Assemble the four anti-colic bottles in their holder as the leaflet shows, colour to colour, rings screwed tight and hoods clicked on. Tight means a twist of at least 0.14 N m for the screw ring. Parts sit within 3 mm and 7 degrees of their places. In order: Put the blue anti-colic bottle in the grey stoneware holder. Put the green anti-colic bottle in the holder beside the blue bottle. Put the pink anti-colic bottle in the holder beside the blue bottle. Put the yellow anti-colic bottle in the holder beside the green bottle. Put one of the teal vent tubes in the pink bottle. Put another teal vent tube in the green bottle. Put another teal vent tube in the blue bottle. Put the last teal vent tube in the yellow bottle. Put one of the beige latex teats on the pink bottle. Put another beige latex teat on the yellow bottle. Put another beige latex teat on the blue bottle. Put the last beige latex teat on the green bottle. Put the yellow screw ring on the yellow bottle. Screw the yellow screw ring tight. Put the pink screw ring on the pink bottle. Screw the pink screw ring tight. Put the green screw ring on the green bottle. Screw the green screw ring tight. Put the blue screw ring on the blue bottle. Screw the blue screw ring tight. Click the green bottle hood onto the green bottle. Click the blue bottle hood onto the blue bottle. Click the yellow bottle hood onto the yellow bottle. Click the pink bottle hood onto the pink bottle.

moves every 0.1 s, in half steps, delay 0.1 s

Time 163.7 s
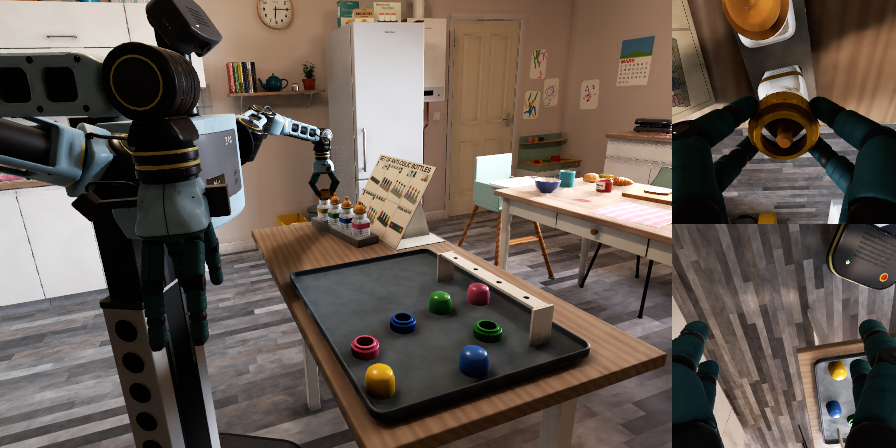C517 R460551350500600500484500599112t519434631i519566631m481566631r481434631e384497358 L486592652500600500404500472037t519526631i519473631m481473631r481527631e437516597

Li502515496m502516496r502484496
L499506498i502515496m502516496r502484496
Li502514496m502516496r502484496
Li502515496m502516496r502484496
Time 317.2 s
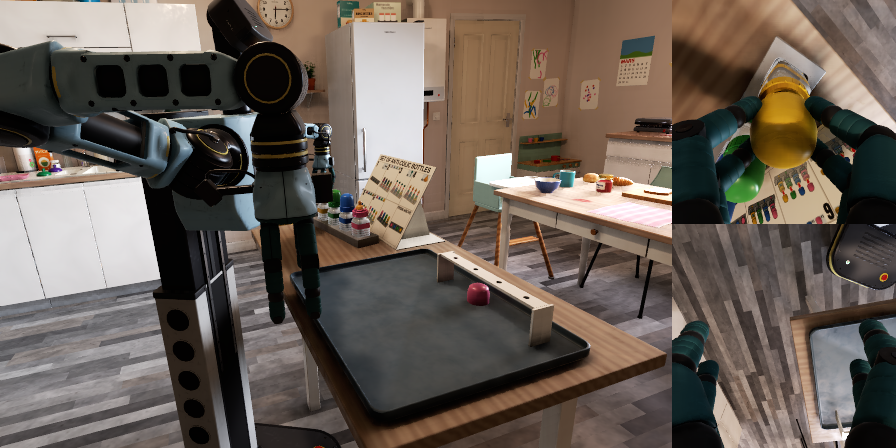C517 R486551360500600500484500599112t519434631i519566631m481566631r481434631e410497368 L485587652500600500547500588031t519523630i519476630m481476631r481524631e431522599

L499528498i501530487m501531486r501470487
L499516498i501530487m501531486r501470487
L500504500i501530487m501531486r501470487
L500498500i501530487m501531486r501470487
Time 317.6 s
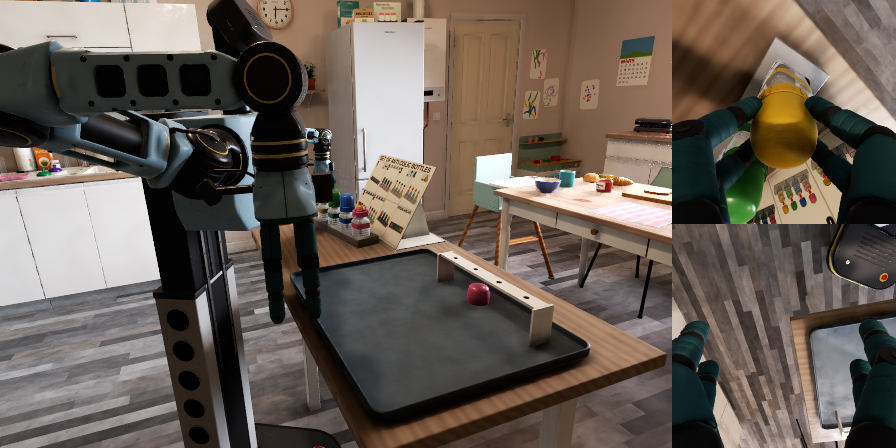C517 R486551360500600500484500599112t519434631i519566631m481566631r481434631e410497368 L485590652500600500547500588031t519523630i519476630m481476630r481524631e432523599

L500492500i501530487m501531486r501470487
L500488500i501530487m501531486r501470487
L499486498i501530487m501531486r501470487
R499500498 Li501530487m501531486r501470487
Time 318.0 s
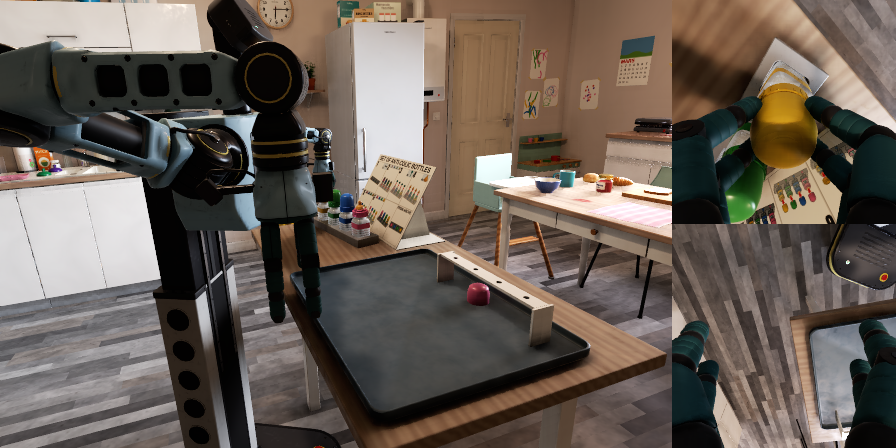C517 R486551360500600499484501599112t519434631i519566631m481566631r481434631e410497368 L485589652500600500547500588031t519523630i519476630m481476630r481524631e431522599

Li501530487m501531486r501470487
Li501530487m501531486r501470487
L500498500i501530487m501531486r501470487
Li501530487m501531486r501470487
Li501530487m501531486r501470487
L501504497i501530487m501531486r501470487
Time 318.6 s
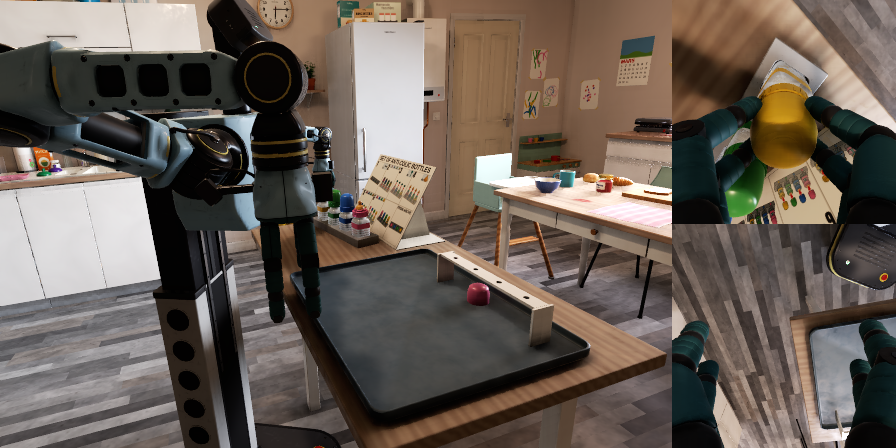C517 R486551360500600500484500599112t519434631i519566631m481566631r481434631e410497368 L485589652500600500547500588031t519523630i519476630m481476630r481524631e431522599

L501508497i501530487m501531486r502470487
L502510499i501530487m501531486r502470487
L500508500t499487496i501524491m501524491r501477491
Lt500496499i500508498m500508498r500492498
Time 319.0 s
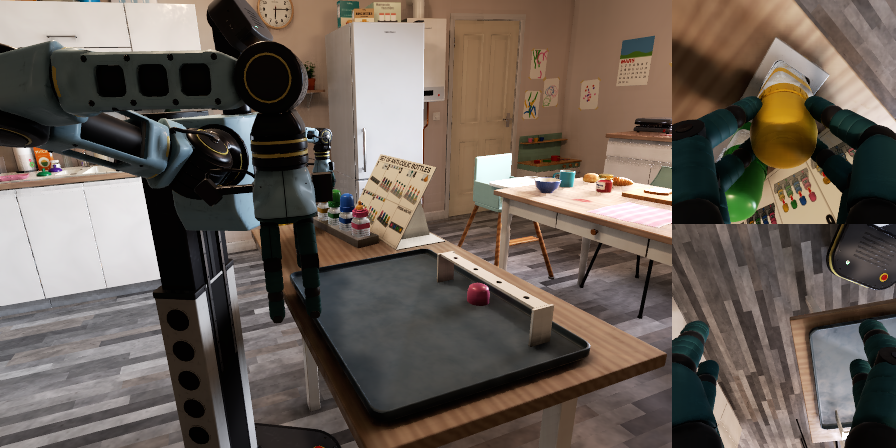C517 R486551360500600500484500599112t519434631i519566631m481566631r481434631e410497368 L486590652500600500547500588031t519523630i519476630m481476630r481524631e432522599

Lt500501500i500499500m500499500r500501500
Lt500503500i500497500m500497500r500503500
Lt500504500i500495500m500495500r500504500
Lt500509500i500491500m500491500r500508500
Lt499509500r500508500
Lt499505500i500495500m500495500r500505500
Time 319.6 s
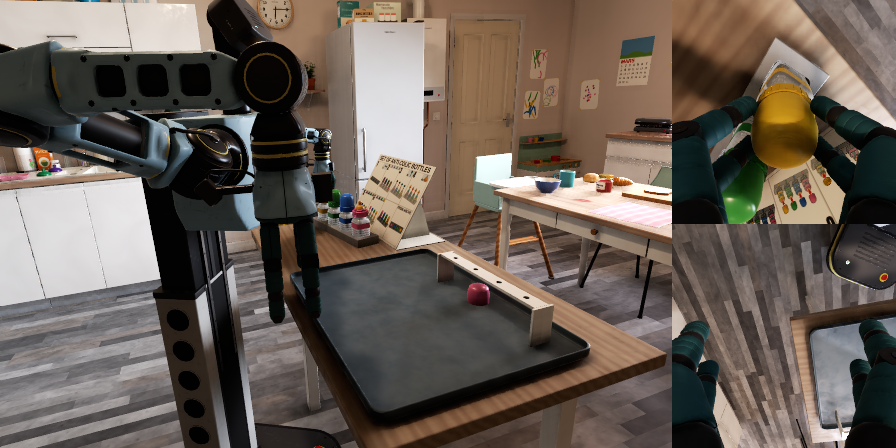C517 R486551360500600500484500599112t519434631i519566631m481566631r481434631e410497368 L485590652500600500547500588046t519531631i519469630m481469631r481531631e432522599

hold
hold
L499496498
L500474500
L503444498
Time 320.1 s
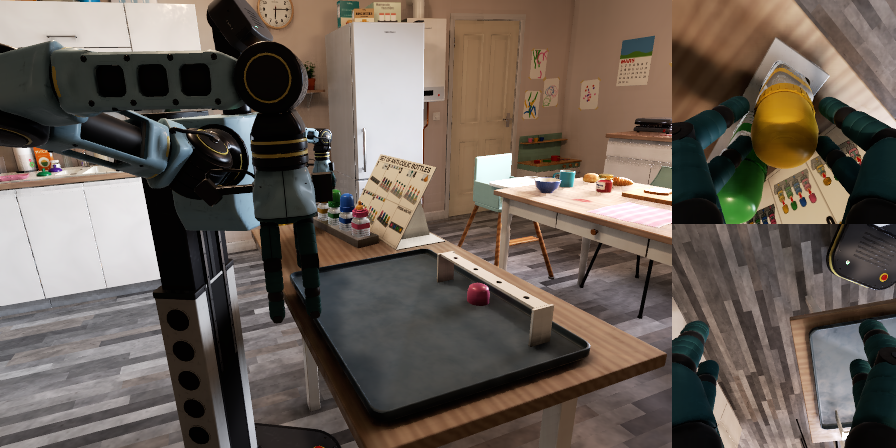C517 R486551360500600500484500599112t519434631i519566631m481566631r481434631e410497368 L485589652500600500547500588052t518534631i519466630m481466631r481534631e432522599

L516414491499504498500e499482498
L533398476500510496500t500505500i500495500m500495500r500505500e499480498
L568406454502518492500e505484501
L600426433504526491500e516490507
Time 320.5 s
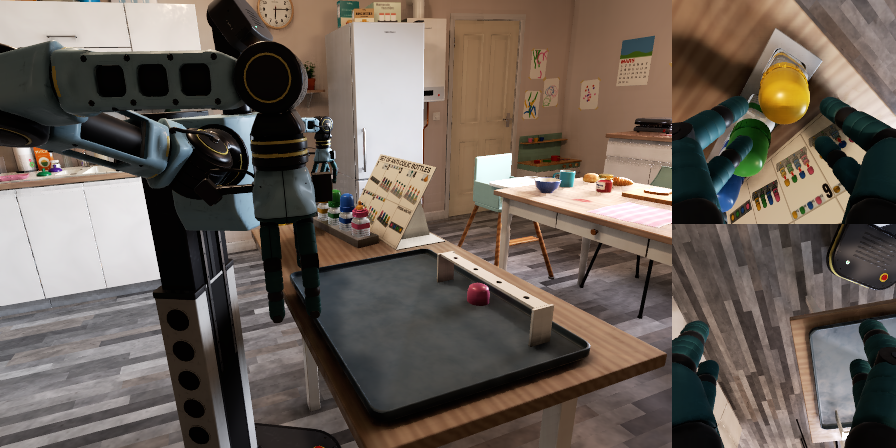C517 R486551360500600499484501599112t519434631i519566631m481566631r481434631e410496368 L490575649502600501551498586059t518538631i519463630m481463631r481537631e431519599

L625452413506532487500e526498513
L636474403508538486500e532504516
L637488393509542483500e535508517
L634494388511544482500e541508518
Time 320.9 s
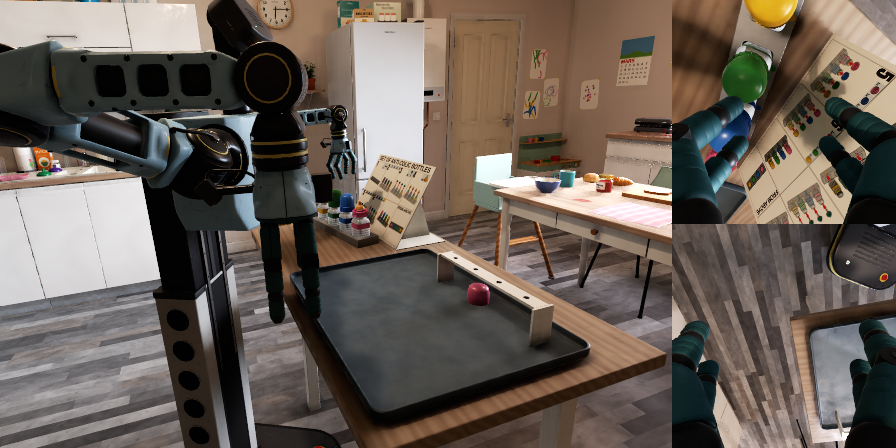C517 R486551360500600499484501599112t519434631i519566631m481566631r481434631e410497368 L511569634510599504566491574062t518539631i519461630m481461631r481539631e436519601

L628496382512548481500e545508518
L625496377516550479500e545510518
L619496371519554477500e554510517
L614496366521556476500
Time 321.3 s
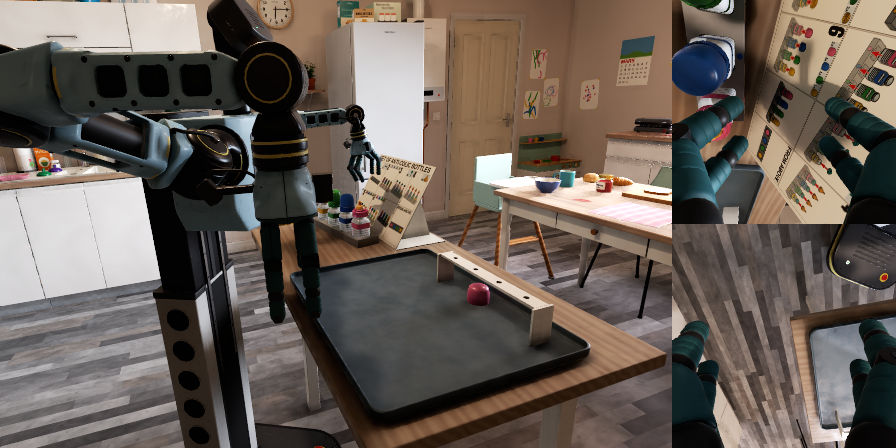C517 R486551360500600500484501599112t519434631i519566631m481566631r481434631e410497368 L532568615521597509582477552062t518539631i519461630m481461631r481539631e444520604

L607496362525560476500
L601496356530562476500
L594498351534564475500
L588498345537564476500
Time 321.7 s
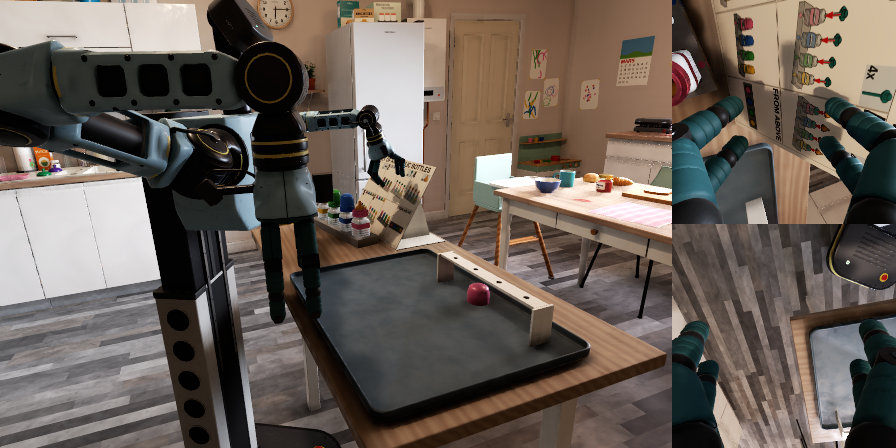C517 R486551360500600500484501599112t519434631i519566631m481566631r481434631e410496368 L549568592537592515590461517062t518539631i519461630m481461631r481539631e455520606

L580498343542564476500
L572498338544564477500
L563498334549562476500
L555496332551560477500
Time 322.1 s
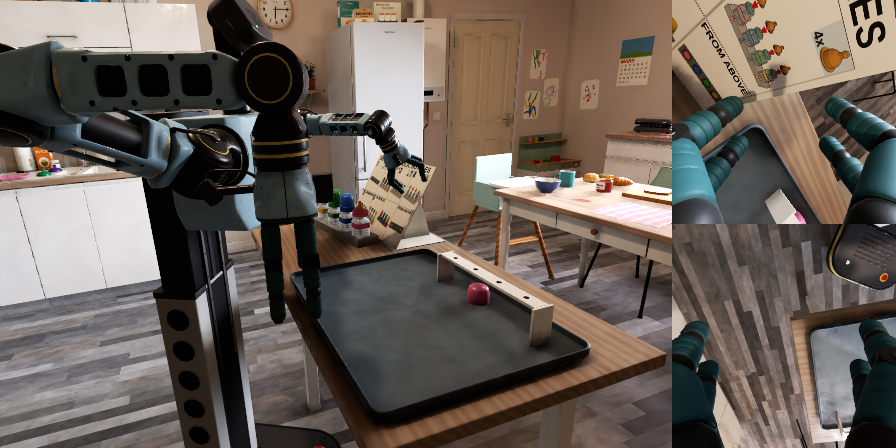C517 R486551360500600499484501599112t519434631i519566631m481566631r481434631e410496368 L562568567554582520584451475062t518539631i519461630m481461631r481539631e474522606

L547496329552556479500
L539496329553552481500e662540429
L530498328553546481500
L522496327553542481500
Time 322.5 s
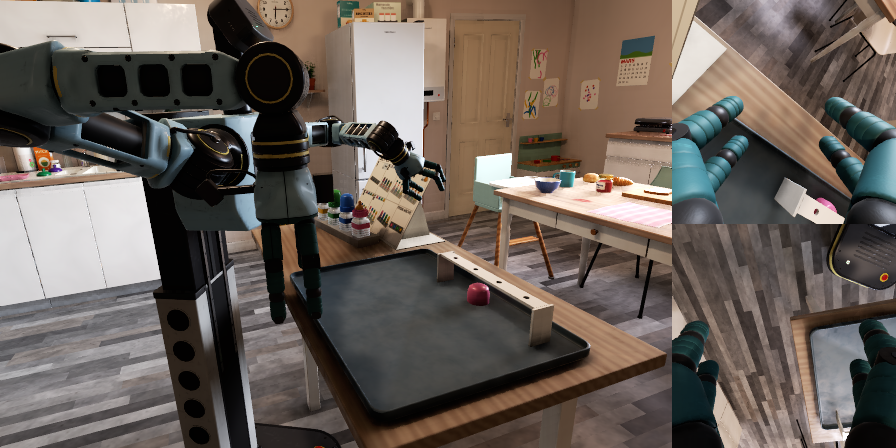C517 R486551360500600499484501599112t519434631i519566631m481566631r481434631e410497368 L569567539569568525565457438062t518539631i519461630m481461631r481539631e501529596

L514496325552536482500e647516359
L506498323550532483500e635486338
L500498324546526483500e619450318
L494500326544522484500e593426302
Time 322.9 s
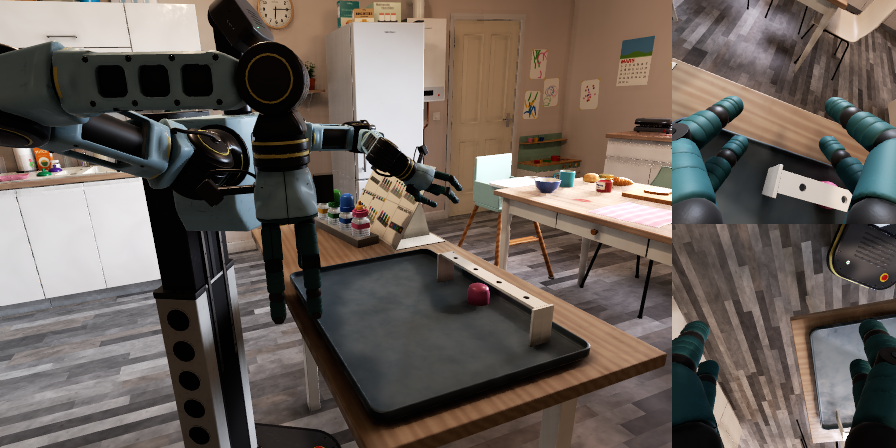C517 R486551360500600499484501599112t519434631i519566631m481566631r481434631e410497368 L571567510579554528548473417062t518539631i519461630m481461631r481539631e524529571

L488508329539520484500e565420289
L483522332535516484500e534428279
L479546344531514486500e503450278
L478574362527510487500e482494298
